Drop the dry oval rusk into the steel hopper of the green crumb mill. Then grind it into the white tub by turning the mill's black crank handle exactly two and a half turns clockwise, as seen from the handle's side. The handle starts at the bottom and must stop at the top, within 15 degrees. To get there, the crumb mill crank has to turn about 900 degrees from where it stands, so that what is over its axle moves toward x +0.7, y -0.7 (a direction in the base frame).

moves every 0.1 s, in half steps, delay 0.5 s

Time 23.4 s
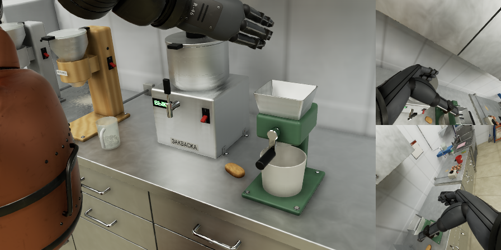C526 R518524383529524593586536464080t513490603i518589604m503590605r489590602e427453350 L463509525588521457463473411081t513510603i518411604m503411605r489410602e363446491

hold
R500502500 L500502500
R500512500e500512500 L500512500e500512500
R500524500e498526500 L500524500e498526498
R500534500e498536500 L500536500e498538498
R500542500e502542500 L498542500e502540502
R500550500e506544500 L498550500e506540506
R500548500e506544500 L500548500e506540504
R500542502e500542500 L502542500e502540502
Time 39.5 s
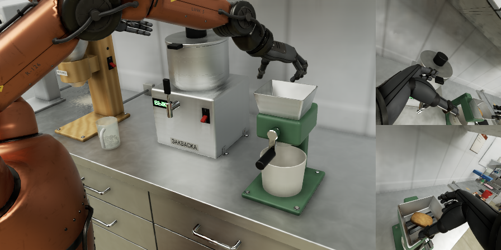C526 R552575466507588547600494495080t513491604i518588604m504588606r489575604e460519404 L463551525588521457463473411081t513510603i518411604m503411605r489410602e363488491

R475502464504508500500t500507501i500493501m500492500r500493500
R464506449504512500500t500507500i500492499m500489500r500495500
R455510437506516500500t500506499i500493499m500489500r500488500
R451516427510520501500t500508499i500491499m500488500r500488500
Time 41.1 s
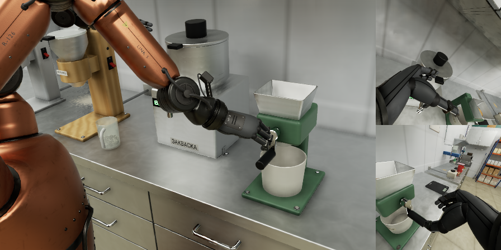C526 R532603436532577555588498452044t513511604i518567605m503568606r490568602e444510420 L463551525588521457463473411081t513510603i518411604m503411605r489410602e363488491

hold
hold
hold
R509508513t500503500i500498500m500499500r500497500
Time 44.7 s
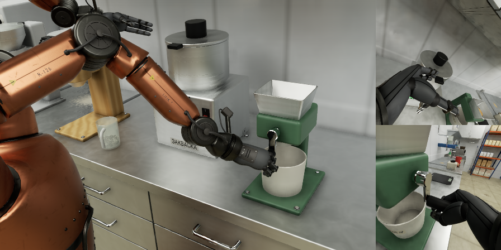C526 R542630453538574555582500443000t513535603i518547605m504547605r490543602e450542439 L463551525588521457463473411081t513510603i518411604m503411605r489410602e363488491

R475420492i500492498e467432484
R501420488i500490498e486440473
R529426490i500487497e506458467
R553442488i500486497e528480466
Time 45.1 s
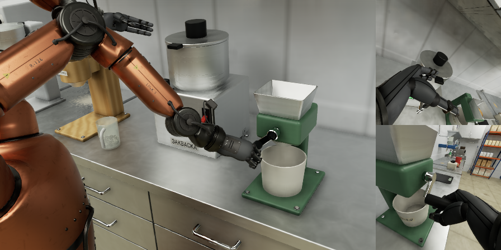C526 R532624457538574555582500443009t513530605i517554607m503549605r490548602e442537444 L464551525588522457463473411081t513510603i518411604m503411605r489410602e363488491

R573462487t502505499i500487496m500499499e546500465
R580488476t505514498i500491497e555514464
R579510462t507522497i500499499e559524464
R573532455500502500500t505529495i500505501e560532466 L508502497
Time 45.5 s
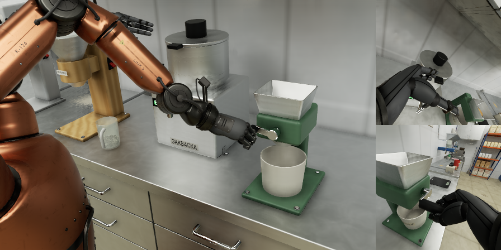C526 R530609455538575555582501443012t512528605i517556607m503549606r490549603e436524440 L464551525588522457463473411081t513510603i518411604m503411605r489410602e363488491

R561548455t502526494i500506502e556542472 L508500495
R544554465t501518495i500505502 L500498498
R528564476t500514496 L496498500
R515570485t500510497
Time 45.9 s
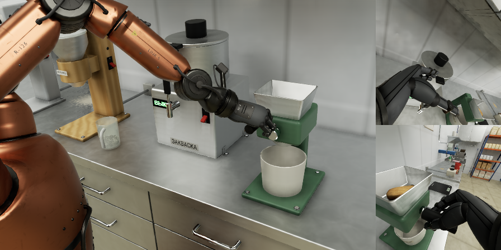C526 R543602453538574555583500444021t512511606i517542603m503549605r490549603e443522433 L462551525588521457463473411081t513510603i518411604m503411605r489410602e363488491

R500578496t499505498
R479576512t499501500
R456566529t498499501
R435546543t498497501
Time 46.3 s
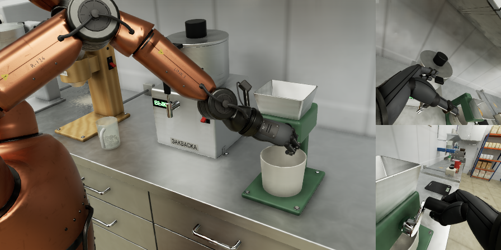C526 R554613445538574555582500443000t515536603i517548605m503548605r490549603e455530427 L463551525588521457463473411081t513510603i518411604m503411605r489410602e363488491

R424518556t498496501
R422492552t499494502
R427478542t500493502
R440460527i500497499e431464541 L504500498
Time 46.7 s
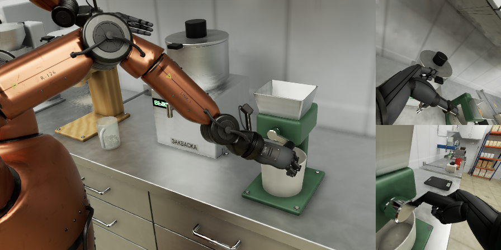C526 R553627445537575555583500444000t515539602i517550606m503548605r490549603e458540429 L464551524588522457463473411081t513510603i518411604m503411605r489410602e363488491

R447440516i500495499e436452527
R454426507
R470418496i500493498
R495420488i500491498
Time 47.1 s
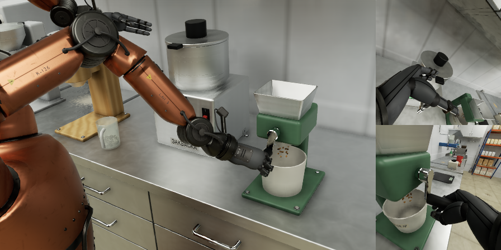C526 R538630455537574556583501444003t512534604i517552606m503548605r490549603e450541439 L463551525588521457463473411081t513510603i518411604m503411605r489410602e363488491

R523424486i500488497
R545438487i500487496
R567458485i500487496
R579482478t505511498i500490497
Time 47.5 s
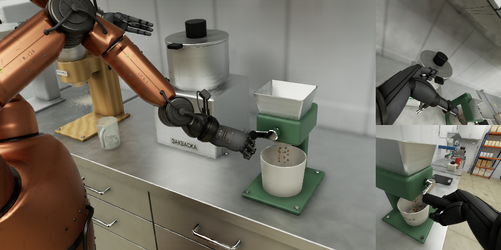C526 R529617457538574555582501443009t513530604i518555607m503548605r490549603e438531443 L464551525588522457463473411081t513510603i518411604m503411605r489410602e363488491

R580504466t507520497
R575526456t506526496i500503501 L510502497
R563546455t502525495i500506502 L510500497
R546552465t501518495i500506502 L502498498
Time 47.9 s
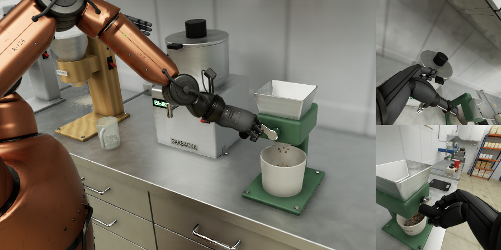C526 R535604454537575555582500443018t508518606i518548605m503549605r490549603e438521436 L463551525588521457463473411081t513510603i518411604m503411605r489410602e363488491

R530562474t500514496i500504501 L496498500
R519568483
R504578494t500506498
R482578507t499502500
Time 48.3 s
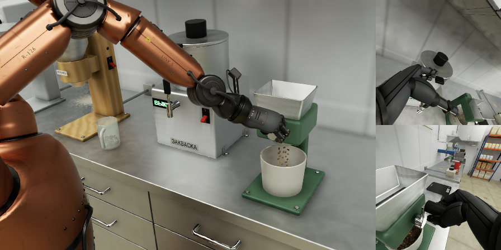C526 R550606448538574555582500443007t514527605i518543604m503549605r490549603e449524429 L463551525588521457463473411081t513510603i518411604m503411605r489410602e363488491

R462570525t498499501e483544541
R450548534t498497501e471532548 L498500502
R506482498t498497501e503494492
R521462488498502496500t499496501e507484483 L488498505
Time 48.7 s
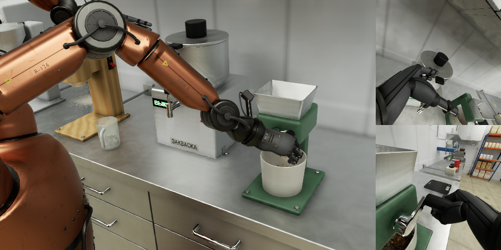C526 R555619444539574555582499443000t515539602i518549605m503549605r490549603e458535427 L463551525588521457463473411081t513510603i518411604m503411605r489410602e363488491

R511484489t500496501
R502500496t501497501
R502502496 L504500498
Rt500498500
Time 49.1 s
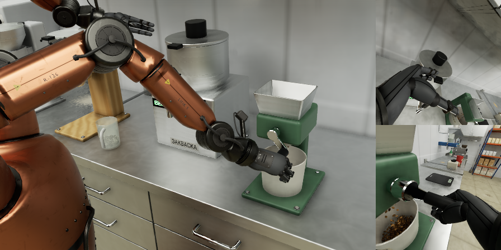C526 R550630447536574556583502445000t513537603i518549605m503549605r490549603e457542431 L464552525588522457463473411081t513510603i518411604m503411605r489410602e363488491

Rt500499500
R500500498 L500500500
hold
R500502500
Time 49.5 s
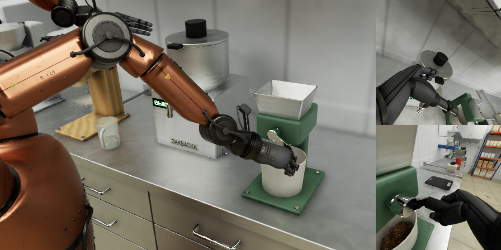C526 R553626445538574555583500444005t512531604i518549605m503549605r490549603e458540429 L463551525588521457463473411081t513510603i518411604m503411605r489410602e363488491

R492512505t500501500
R483522511500502500500
R468526522
R449526538
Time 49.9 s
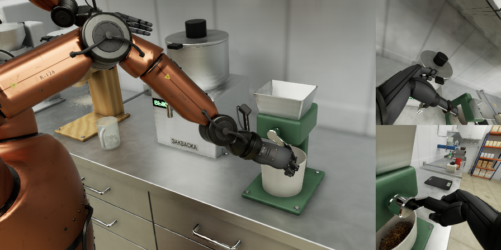C526 R553626445538574555582500443007t512529604i518549605m503549605r490549603e458540429 L463551525588521457463473411081t513510603i518411604m503411605r489410602e363488491

R437510547
R433494547 L496498502
R435478541500502500500
R440460531
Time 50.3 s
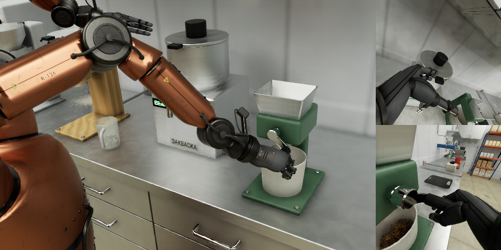C526 R551629446538575555582500443006t512530604i518549605m503549605r490549603e458542430 L463551525588521457463473411081t513510603i518411604m503411605r489410602e363488491

R447444518i500496499
R455432509i500495499
R470424500i500493499
R487420493i499492499
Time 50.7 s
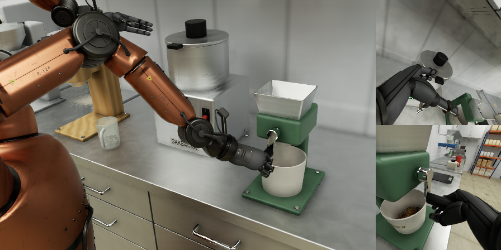C526 R538630454538574555582500443007t512530604i518551606m503549605r490549603e450541439 L463551525588521457463473411081t513510603i518411604m503411605r489410602e363488491

R509424489i499489498
R533432490500498498500i499486497
R553448488i500485496
R565466487t503507499i500487496m500499500
